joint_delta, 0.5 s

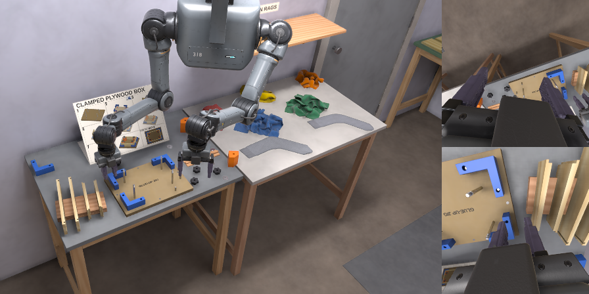R joints -2 -6 37 103 -29 -98 -41, 358 -409 148, 0 0 -100, 54 -84 0, 31. L joints 35 -18 -28 77 6 -115 27, 532 -54 353, 0 0 -100, 0 -100 0, 94. Torso joints 687. Base. Camera 1651 -55 1420, -76 6 -64, 0 100 8

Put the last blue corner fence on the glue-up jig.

R529484647528480469371500 B500500500
